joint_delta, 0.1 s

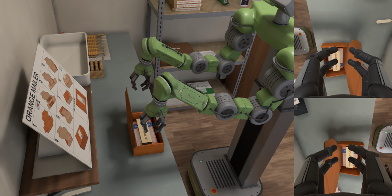R joints -5 19 71 34 57 -146 -117, 630 -154 1021, 21 0 -98, -98 0 -21, 27, tips 18 -22 146, 18 21 146, -18 21 146, -18 -21 146. L joints -5 20 70 35 58 -147 -116, 631 154 1023, 21 0 -98, 98 0 21, 28, tips 18 23 145, 18 -21 145, -18 -21 145, -18 21 146. Torso joints 664. Base. Camera 824 924 1889, -16 -74 -66, -98 19 3

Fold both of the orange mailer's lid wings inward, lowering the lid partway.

R499674342441427598428501t500500500i500501500m500501500r500500500 L499669344445426598427495t500499500i500502500m500502500r500499500 T493 B500500500
